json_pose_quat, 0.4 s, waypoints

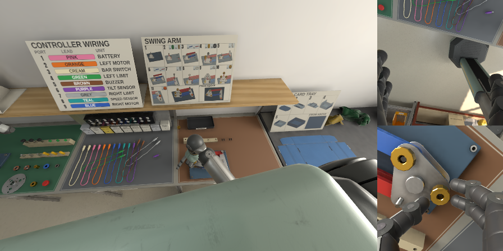R 362 -100 890, 0 0 -100, -48 88 0, 27, tips 0 -23 145, 23 21 147, 0 22 146, -23 102 130. L 361 430 1403, 0 0 -100, 0 -100 0, 126, tips 0 76 145, 23 -74 147, 0 -74 147, -23 -74 147. Base. Head -13 56. Camera 122 -14 1638, 54 -13 -83, -22 -97 0
{"right": {"position": [0.362, -0.100, 0.890], "rotation": [0.001, 0.247, -0.969, -0.002], "gripper": 0.027, "thumb": [0.000, -0.023, 0.145], "index": [0.023, 0.021, 0.147], "middle": [0.000, 0.022, 0.146], "ring": [-0.023, 0.102, 0.130]}, "left": {"position": [0.361, 0.430, 1.403], "rotation": [0.001, 1.000, 0.000, -0.001], "gripper": 0.126, "thumb": [0.000, 0.076, 0.145], "index": [0.023, -0.074, 0.147], "middle": [0.000, -0.074, 0.147], "ring": [-0.023, -0.074, 0.147]}, "base": [0.000, 0.000, 0.000], "head": [-0.227, 0.976]}

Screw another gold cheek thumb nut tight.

{"right": {"position": [0.356, -0.095, 0.890], "rotation": [0.000, 0.650, -0.760, -0.001], "index": [0.023, 0.021, 0.146], "middle": [0.000, 0.021, 0.146], "ring": [-0.023, 0.102, 0.129]}, "left": {"position": [0.361, 0.429, 1.403]}, "head": [-0.225, 0.976]}
